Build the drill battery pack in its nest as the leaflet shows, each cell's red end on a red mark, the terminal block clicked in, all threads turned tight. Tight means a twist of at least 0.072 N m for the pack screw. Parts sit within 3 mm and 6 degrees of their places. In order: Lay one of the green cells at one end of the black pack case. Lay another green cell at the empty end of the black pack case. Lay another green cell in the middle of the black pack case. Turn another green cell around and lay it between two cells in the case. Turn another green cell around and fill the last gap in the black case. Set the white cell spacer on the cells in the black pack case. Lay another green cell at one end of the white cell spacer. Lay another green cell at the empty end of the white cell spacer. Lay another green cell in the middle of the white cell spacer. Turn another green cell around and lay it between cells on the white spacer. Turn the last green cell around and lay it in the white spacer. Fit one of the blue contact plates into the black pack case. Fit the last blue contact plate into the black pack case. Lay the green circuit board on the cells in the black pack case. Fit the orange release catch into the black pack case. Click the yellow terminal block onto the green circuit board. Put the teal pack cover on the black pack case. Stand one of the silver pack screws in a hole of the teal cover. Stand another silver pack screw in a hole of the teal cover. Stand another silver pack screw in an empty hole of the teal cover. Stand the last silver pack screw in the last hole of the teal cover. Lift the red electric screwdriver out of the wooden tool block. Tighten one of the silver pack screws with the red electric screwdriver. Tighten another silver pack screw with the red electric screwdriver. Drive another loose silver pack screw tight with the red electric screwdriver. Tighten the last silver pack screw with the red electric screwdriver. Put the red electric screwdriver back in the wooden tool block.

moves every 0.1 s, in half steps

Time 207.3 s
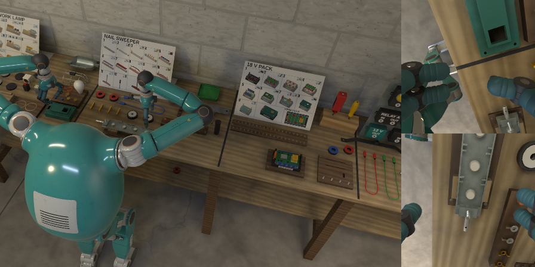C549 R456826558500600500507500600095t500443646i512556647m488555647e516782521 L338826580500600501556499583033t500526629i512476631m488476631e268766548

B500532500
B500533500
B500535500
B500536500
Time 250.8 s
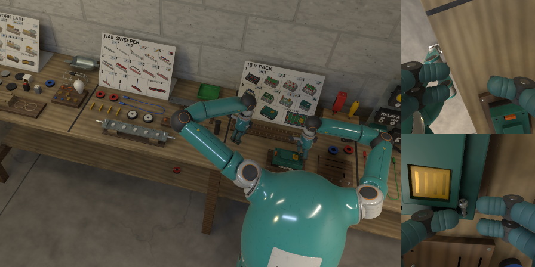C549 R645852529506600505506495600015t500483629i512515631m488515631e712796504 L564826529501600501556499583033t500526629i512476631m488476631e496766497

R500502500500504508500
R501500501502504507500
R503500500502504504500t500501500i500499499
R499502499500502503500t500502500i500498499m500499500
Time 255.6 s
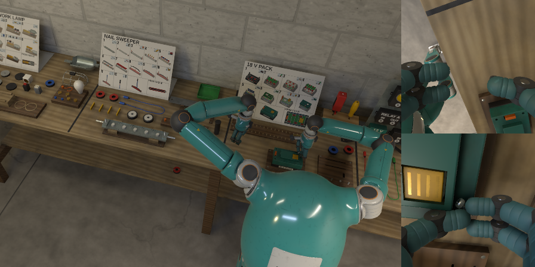C549 R644852531500600505502495600000t500494629i512506630m488506630e714797503 L564826529501600501556499583033t500526629i512476631m488476631e496766497

R501500501t500494501i500505501m500506501
Rt500492501i500508501m500508501
Rt500492501m500507501
hold
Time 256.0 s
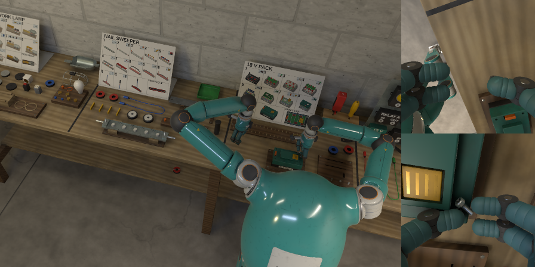C549 R644852531500600505502495600008t500487629i512512631m488512630e714797503 L564826529501600501556499583033t500526629i512476631m488476631e496766497

hold
Rt500498500
Rt500498500
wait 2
R500496500
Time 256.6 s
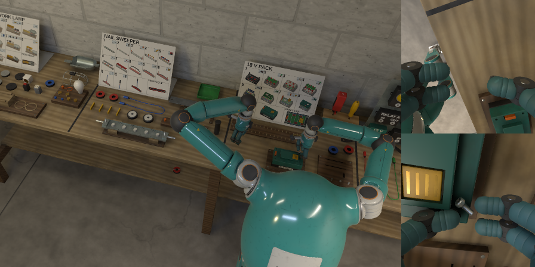C549 R644852531500600505502495600013t500484629i512514631m488514631e714797503 L564826529501600501556499583033t500526629i512476631m488476631e496766497

R500492500t500500501
R500490500
R500492500t500501500
R499496501500496500500
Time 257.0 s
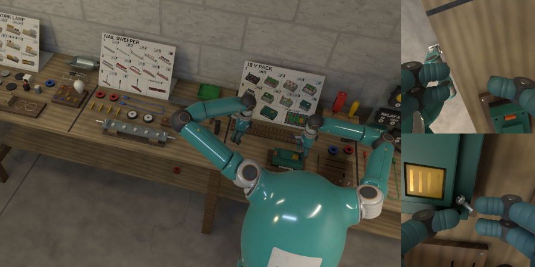C549 R644851531500600505502495600013t500484630i512514631m488514631e714797503 L564826529501600501556499583033t500526629i512476631m488476631e496766497

R499498501500490500500t500501500
R497500500500486500500
R497500500500484500500
R497500500500484500500
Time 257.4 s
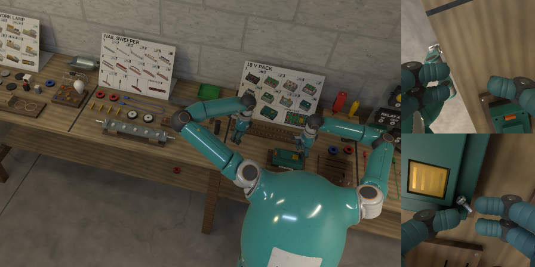C549 R644851531500600505492495600012t500485630i512514631m488514631e714797503 L564826529501600501556499583033t500526629i512476631m488476631e496766497

R499500501500484500500
R499500501500484500500
R499500499500486500500
R499500499500484500500
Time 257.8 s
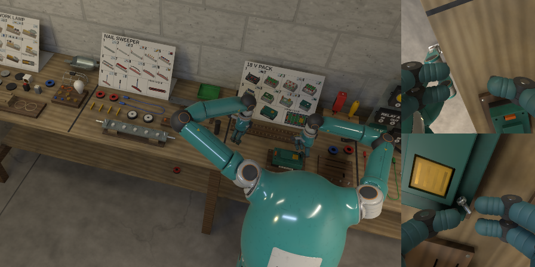C549 R643850531499600505482495598012t500485630i512514631m488514631e714797503 L564826529501600501556499583033t500526629i512476631m488476631e496766497

R497500500500484500500
R499500501500484500500
R499500501500484500500
R499500501500486500500
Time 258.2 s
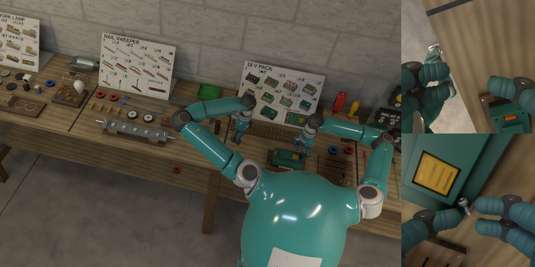C549 R643850531499600505469495595012t500485630i512514631m488514631e713797503 L564826529501600501556499583033t500526629i512476631m488476631e496766497

R497500500500486500500
R499500499500484500500
R499500499500484500500
R499500501500484500500
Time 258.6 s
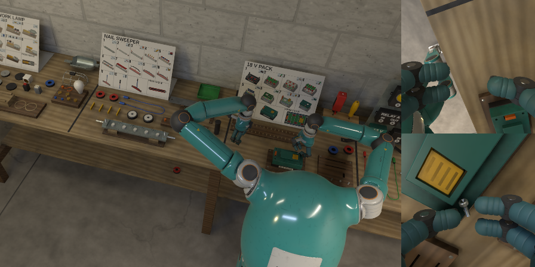C549 R643850531498600504458495591012t500485630i512514631m488514631e713797503 L564826529501600501556499583033t500526629i512476631m488476631e496766497

R497500500500484500500
R497500500500486500500
R497500500500486500500
R499500501500486500500
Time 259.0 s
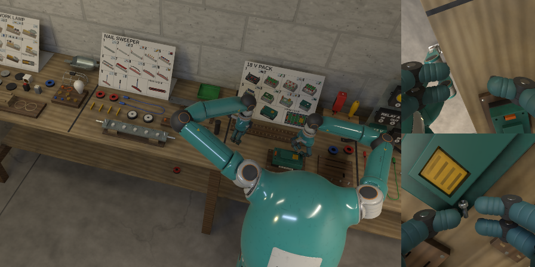C549 R642851531498600504448495585012t500485630i512514631m488514631e713797503 L564826529501600501556499583033t500526629i512476631m488476631e496766497

R500500500501488501500
R500500500501492501500
hold
hold
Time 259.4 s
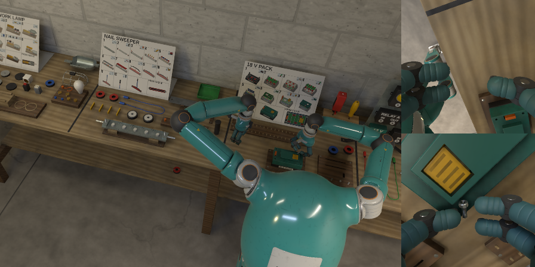C549 R642851531497600505443494582012t500485630i512514631m488514631e713797503 L564826529501600501556499583033t500526629i512476631m488476631e496766497

R501502499496502496500
R503504497491502495500
R503506497493500496500
R501510499497500497500
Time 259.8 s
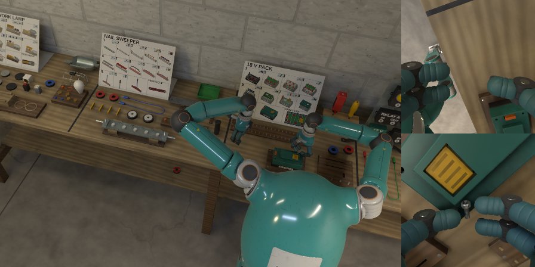C549 R642851531499600500443499582012t500485630i512514631m488514631e712797504 L564826529501600501556499583033t500526629i512476631m488476631e496766497

hold
hold
hold
R499502499
R497502497
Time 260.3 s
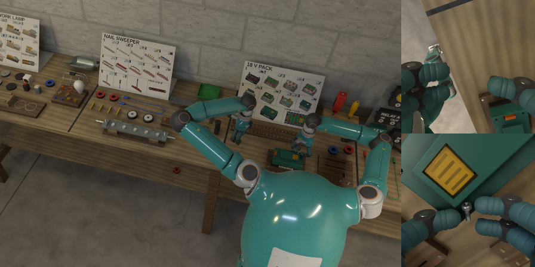C549 R642852531500600500444500583012t500485630i512514631m488514631e712798504 L564826529501600501556499583033t500526629i512476631m488476631e496766497

R497504497
R499504499
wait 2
Rt500505500i500495500m500495500
hold
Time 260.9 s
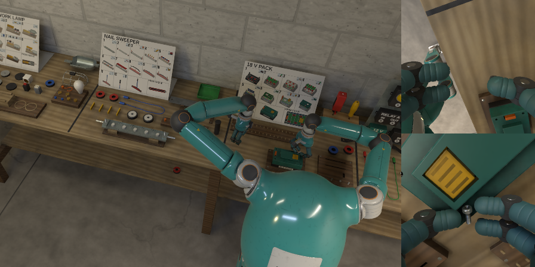C549 R642853530500600500444500583011t500485629i512513631m488513631e711798504 L564826529501600501556499583033t500526629i512476631m488476631e496766497

Ri500495500m500495500
Rt500504500i500495500m500495500
Ri500498500m500495500
Rt500500499i500499499m500499499
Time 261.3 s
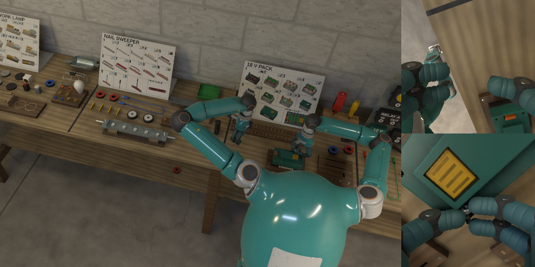C549 R642853530500600500444500583001t500489630i512509631m488507631e712798504 L564826529501600501556499583033t500526629i512476631m488476631e496766497

Rt500501498i500498498m500499498
hold
Rt500503499i500497499m500498499
hold
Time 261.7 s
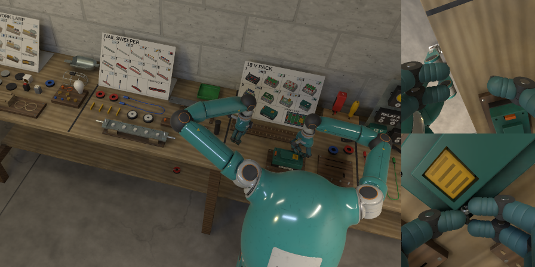C549 R642853530500600500444500583001t500489628i512508630m488507629e712798504 L564826529501600501556499583033t500526629i512476631m488476631e496766497

hold
R500498500
R500494500
R499490501
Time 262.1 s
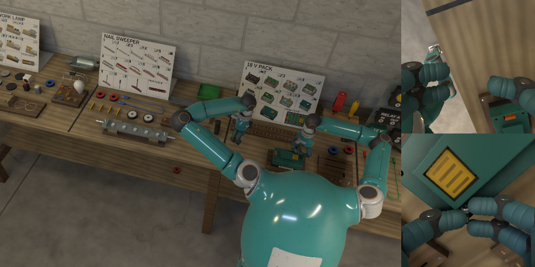C549 R642852530500600500444500583000t500490629i512508630m488506630e712798504 L564826529501600501556499583033t500526629i512476631m488476631e496766497

R499486501
R500484500
R500484500t500501500
R500490500
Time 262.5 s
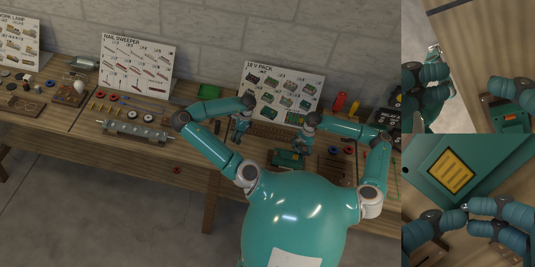C549 R642849530500600500444500583000t500490629i512508630m488506630e711796504 L564826529501600501556499583033t500526629i512476631m488476631e496766497

R500496500
Ri500498500
hold
R503500500
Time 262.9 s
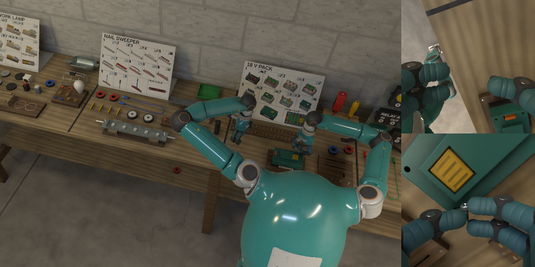C549 R642849530500600500444500583000t500490629i512508631m488506630e711796504 L564826529501600501556499583033t500526629i512476631m488476631e496766497

R510498498500504500500i500498499
R520498496500508500500
R537502493500516500500e533492482
R553508489500524500500
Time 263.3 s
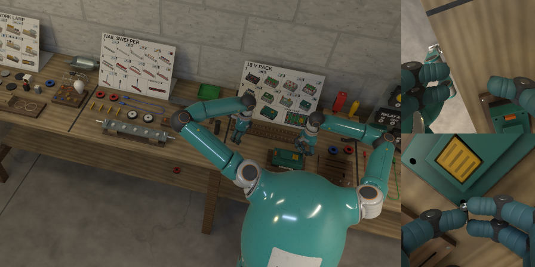C549 R645848530500600500447500585000t500490629i512507631m488506630e715795502 L564826529501600501556499583033t500526629i512476631m488476631e496766497

R562510486500528500500
R562512486500528500500
R560512488500526500500
R562514486499526499500
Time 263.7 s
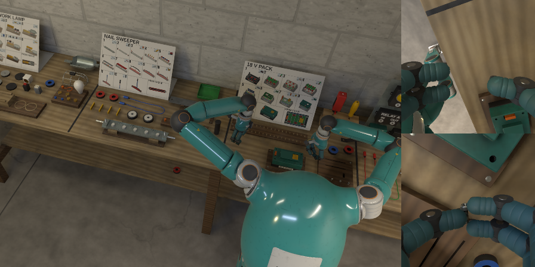C549 R658851527500600500466500594000t500490629i512507631m488506630e727796494 L564826529501600501556499583033t500526629i512476631m488476631e496766497

R562514486499528499500
R562512489500528500500
R562512489500528500500
R560514488500526500500
